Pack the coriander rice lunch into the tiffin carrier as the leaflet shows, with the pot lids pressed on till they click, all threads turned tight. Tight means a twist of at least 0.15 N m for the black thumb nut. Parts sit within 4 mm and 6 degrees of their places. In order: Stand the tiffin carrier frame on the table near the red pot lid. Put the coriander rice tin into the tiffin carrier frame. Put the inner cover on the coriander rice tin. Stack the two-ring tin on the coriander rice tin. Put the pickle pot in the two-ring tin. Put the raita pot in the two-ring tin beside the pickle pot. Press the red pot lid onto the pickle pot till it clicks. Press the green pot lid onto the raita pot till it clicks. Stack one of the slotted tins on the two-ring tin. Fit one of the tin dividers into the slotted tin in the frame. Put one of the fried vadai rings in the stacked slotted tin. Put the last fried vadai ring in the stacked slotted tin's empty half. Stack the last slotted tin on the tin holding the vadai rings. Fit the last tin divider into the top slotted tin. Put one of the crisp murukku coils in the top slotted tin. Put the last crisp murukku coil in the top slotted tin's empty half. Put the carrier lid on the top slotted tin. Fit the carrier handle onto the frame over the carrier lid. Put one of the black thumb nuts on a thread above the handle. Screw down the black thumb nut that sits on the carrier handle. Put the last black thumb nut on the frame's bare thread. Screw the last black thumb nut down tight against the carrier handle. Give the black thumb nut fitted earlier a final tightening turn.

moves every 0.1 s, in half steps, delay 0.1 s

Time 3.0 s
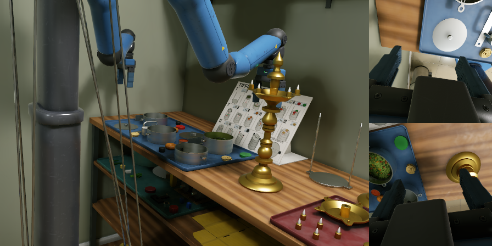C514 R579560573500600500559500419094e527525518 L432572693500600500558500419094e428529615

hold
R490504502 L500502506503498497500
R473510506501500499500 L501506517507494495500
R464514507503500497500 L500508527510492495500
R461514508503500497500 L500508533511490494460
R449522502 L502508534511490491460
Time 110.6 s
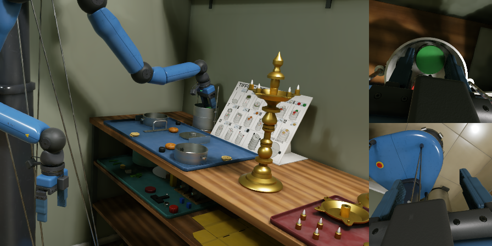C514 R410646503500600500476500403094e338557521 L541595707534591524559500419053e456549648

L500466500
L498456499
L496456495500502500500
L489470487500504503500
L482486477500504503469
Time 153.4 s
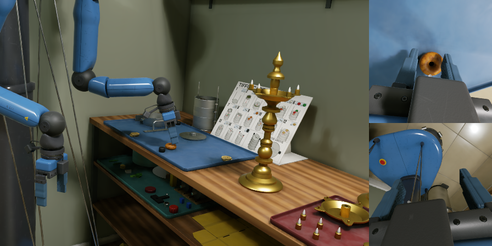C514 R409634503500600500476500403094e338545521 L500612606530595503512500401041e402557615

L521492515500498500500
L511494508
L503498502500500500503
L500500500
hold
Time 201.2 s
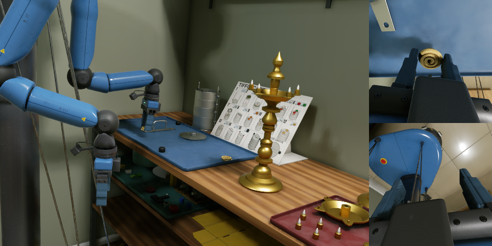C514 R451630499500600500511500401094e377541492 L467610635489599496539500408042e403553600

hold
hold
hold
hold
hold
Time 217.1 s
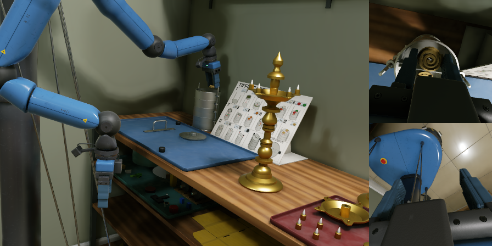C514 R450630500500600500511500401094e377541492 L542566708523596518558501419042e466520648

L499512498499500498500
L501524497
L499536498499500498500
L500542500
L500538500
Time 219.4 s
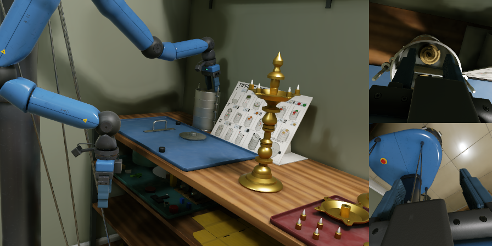C514 R450630500500600500511500401094e377541492 L542567707525595517558500419047e465521648

L475492463496500505500
L466496446494500506500
L455498429494500509500
L449500416492500510500
L448510412491500511500
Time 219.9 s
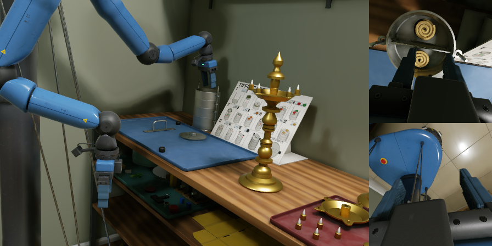C514 R450630500500600500511500401094e377541492 L533565693519597513558500419047e459532639

L454520417492500510500
L467526436494500509500
L479528454496500508500
L484536458496500508500
L483544456494498506500
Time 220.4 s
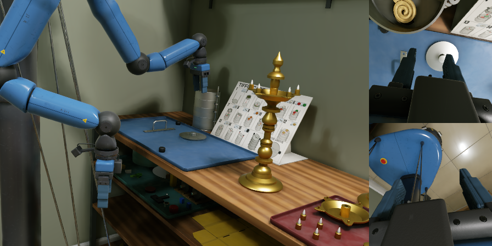C514 R450630500500600500511500401094e377541492 L524571675512599508558500419047e452539630

L482560447493500507500
L482574440494500509500
L486580440494500509500
L489576445493500507500
L493560457496500505500
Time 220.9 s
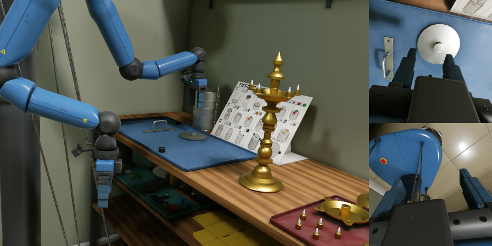C514 R450630500500600500511500401094e377541492 L519590660504600503559500419047e446544622

L494544470498500504500
L496534476497500502500
L497528481497500502500
L497516488
hold
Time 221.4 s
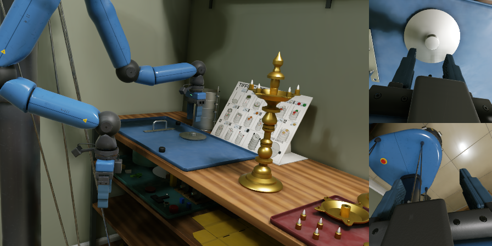C514 R450630500500600500511500401094e377541492 L518601653500600500559500419047e445545620

hold
L504522502
L505544504
L505554504500498500500
L505552504
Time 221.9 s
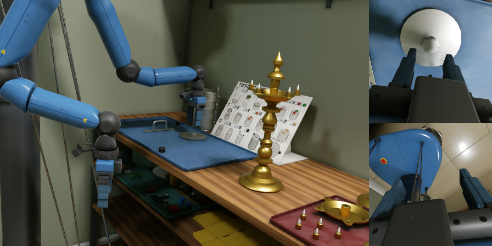C514 R450630500500600500511500401094e377541492 L518607653500600500559500419047e446545620

L503546501502500499500
L500538500
L499522498
L500506500
hold
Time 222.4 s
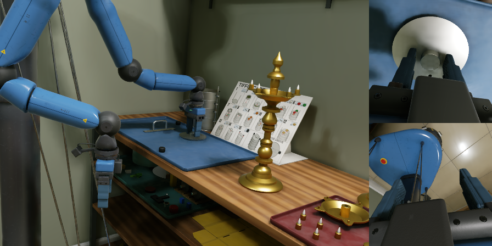C514 R450630500500600500511500401094e377541492 L519617654500600500559500420047e447544621

L500498500500500500477
hold
hold
hold
hold
hold
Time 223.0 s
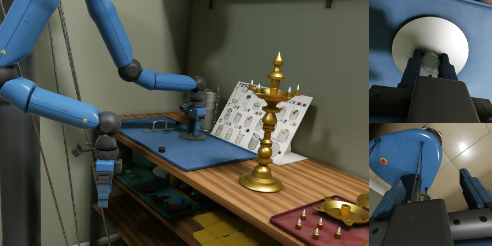C514 R450630500500600500511500401094e377541492 L519617654500600500559500420031e447544621

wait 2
L498484501500500500490
L499466503
L500458507
L497456514501500497500
L497440524503500493500
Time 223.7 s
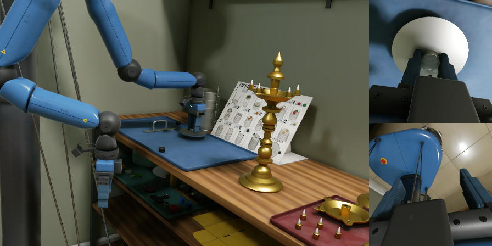C514 R450630500500600500511500401094e377541492 L519610655501600500559500420031e446545621

L495424535504500492500
L491414544506500494500
L488410547506500494500
L485406546506500491500
L482408546506500491500
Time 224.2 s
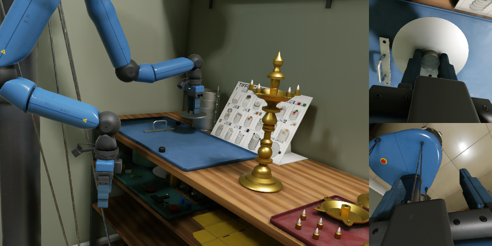C514 R450630500500600500511500401094e377541492 L517588665508600505559499419031e444545624

L481412544506500494500
L482420541507500496500
L490442538
L500464536
L512476540499500503500
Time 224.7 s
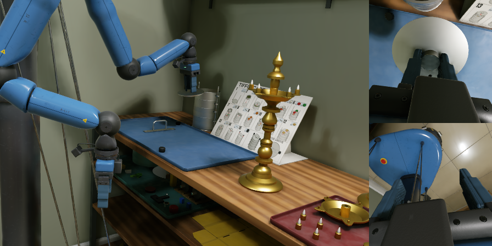C514 R450630500500600500511500401094e377541492 L513568676513599509559500419031e445543628

L521484546498502504500
L537486559494500509500
L551488569492500513500
L557492567492500513500
L559500559494500509500
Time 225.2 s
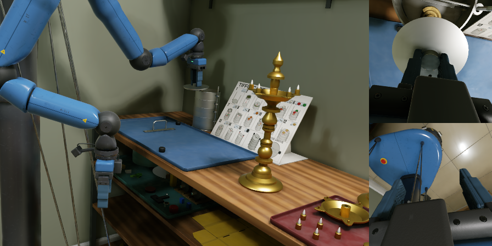C514 R450630500500600500511500401094e377541492 L522564692505600504559500419031e461527644

L557504549496500505500
L549506537498500504500
L534510523
L519514511
L507510503
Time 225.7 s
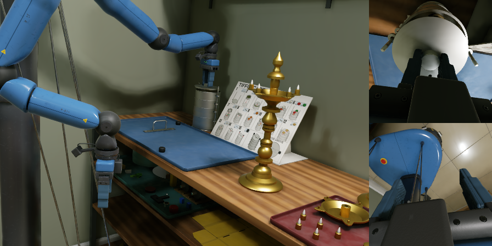C514 R450630500500600500511500401094e377541492 L535566703500600500559500419031e472509653

hold
L500500500
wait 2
L502500499
L502504499
L501510497
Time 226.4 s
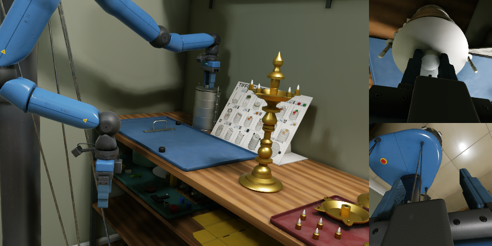C514 R450630500500600500511500401094e377541492 L535567703500600501559500419031e472509653

L499512498
L500510500
hold
L500502500500500500500
hold
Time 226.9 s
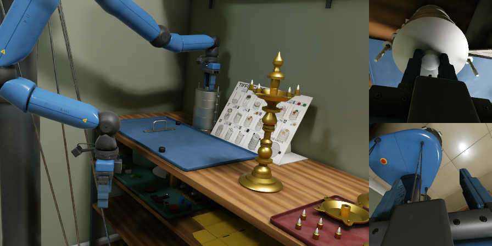C514 R450630500500600500511500401094e377541492 L535569703500600500559500419031e472509653

L500502500500500500513
hold
hold
hold
L500498500
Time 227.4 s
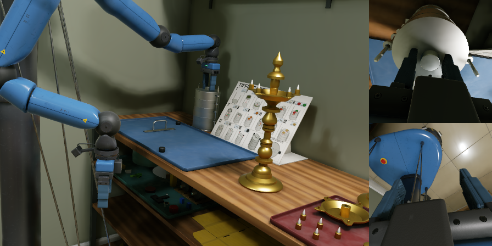C514 R450630500500600500511500401094e377541492 L535570703500600500559500419044e472509653

L500484500
L500468500
L495466496
L489472491
L476482482502500499500
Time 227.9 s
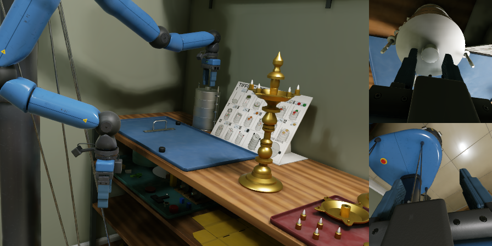C514 R450630500500600500511500401094e377541492 L534563702501600501559500419044e471511652

L461492471504500499488
L442506460504500499500
L426520451507500500500
L418536449508500502500
L418546449507500503500
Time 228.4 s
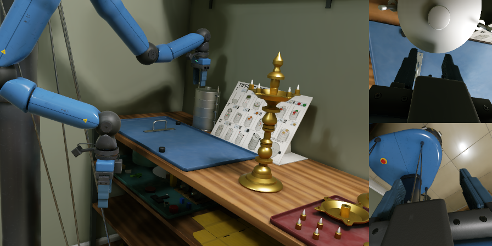C514 R450630500500600500511500401094e377541492 L520565692502600506559504419037e461528643

L419552451506498506500
L422554451504498507500
L422554451503500508500
L419554451504500509500
L419552451504500509500
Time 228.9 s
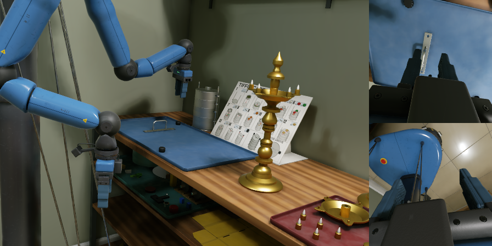C514 R450630500500600500511500401094e377541492 L496580678496599512559512420032e438547625

L420550453501500509500
L424550455501500509500
L431550458503500508500
L444540467503500505500
L461530478504498502500
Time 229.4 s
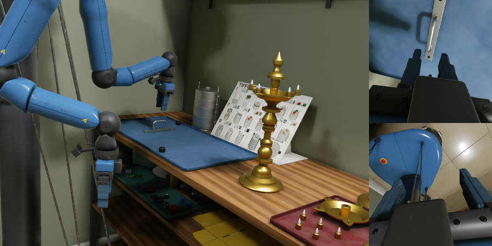C514 R450630500500600500511500401094e377541492 L477593666490598514558518420032e420553611

L469524482502498503500
L473520485
L484512491501500502500
L493504497
hold
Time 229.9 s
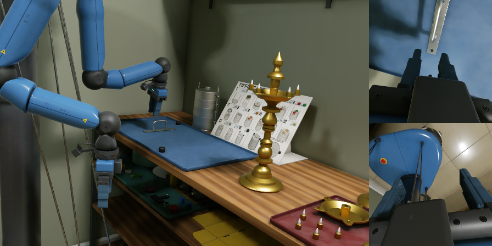C514 R450630500500600500511500401094e377541492 L471598663488598516558520421032e414553607

hold
L511508512
L524516525
L530520533
L531524535
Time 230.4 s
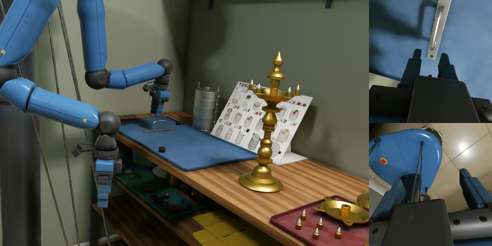C514 R450630500500600500511500401094e377541492 L475601667488598516558520421032e419553610

L525528527
L517530518
L508532509
L502528503
L499518498
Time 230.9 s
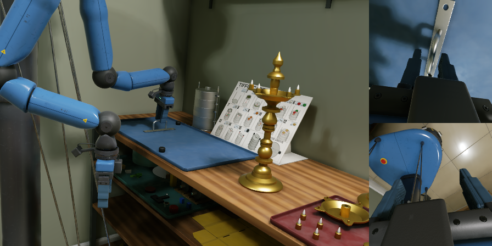C514 R450630500500600500511500401094e377541492 L479609672488598515558520421032e423552614

L499506498502500499500
hold
L500498500500500500468
hold
hold
hold
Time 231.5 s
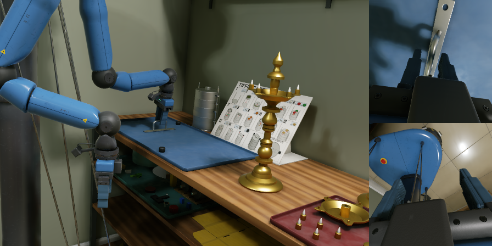C514 R450630500500600500511500401094e377541492 L479610672488598516558520421029e423552613

hold
hold
hold
hold
L501482502499502498500
L501466502499504498500
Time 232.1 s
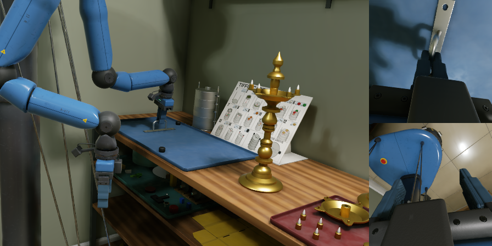C514 R450630500500600500511500401094e377541492 L479610672488598516558520421008e423552613

L505458504500508500500
L510456508498512501500
L516448513497522499500
L522440519497530499500
L526438521496534501500
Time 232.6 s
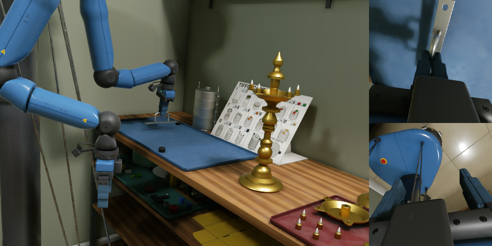C514 R450630500500600500511500401094e377541492 L482597674491598516546518413008e426551616

L529440522496536501500
L529444522496538498500
L527448523498538497500
L527452523499538498500
L528452524501536497500
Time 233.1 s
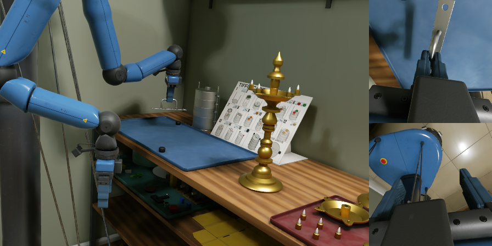C514 R450630500500600500511500401094e377541492 L489582680497599514513515402008e434548623

L528456524502536496500
L530458523502538496500
L530460523503536498500
L529460526505536497500
L529460526505538497500
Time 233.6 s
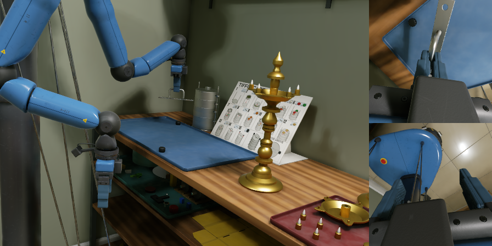C514 R450630500500600500511500401094e377541492 L498570687505599516479517404008e440545630

L532460527505536497500
L532462527505536497500
L533462528503538498500
L534462530503538501500
L537462533503536501500
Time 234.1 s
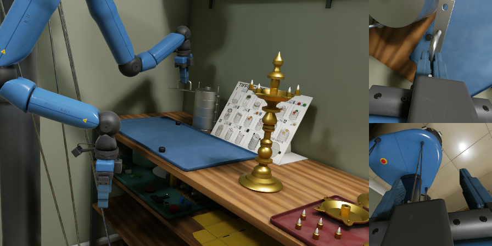C514 R450630500500600500511500401094e377541492 L507560694513598516447521418008e448539638

L541466535503534501500
L543470536501534502500
L538478532501528502500
L532484529501520502500
L528490524501514502500
